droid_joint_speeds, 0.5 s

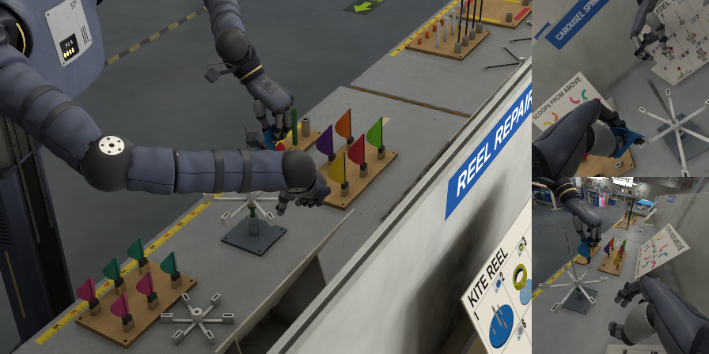R joints 66 20 -78 53 114 -67 -43, 574 -45 209, -40 15 -90, 34 94 0, 33, tips 15 23 124, 24 70 125, 6 70 125, -10 40 66, -21 39 59. L joints 47 59 -73 124 30 -61 57, 468 184 216, 3 -2 -100, -96 27 -3, 0, tips 16 -41 124, 23 -53 125, 7 -51 125, -10 -43 56, -22 -42 51. Torso joints 785. Base. Camera 983 -1290 1139, -29 78 -55, 95 31 -5

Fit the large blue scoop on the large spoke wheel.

[0.00, 0.00, 0.00, 0.00, 0.00, 0.00, 0.00, 0.66, 0.000, 0.000, 0.000, 0.000, 0.000, 0.000, 0.000, 0.000, 0.000, 0.000, 0.000, 0.000, 0.000, 0.000, 0.000, 0.00, -0.02, -0.09, 0.03, -0.20, -0.02, 0.04, 1.00, 0.000, 0.000, 0.000, 0.000, 0.000, 0.000, 0.000, 0.000, 0.000, 0.000, 0.000, 0.000, 0.000, 0.000, 0.000, -0.001, 0.000, 0.000, 0.000]
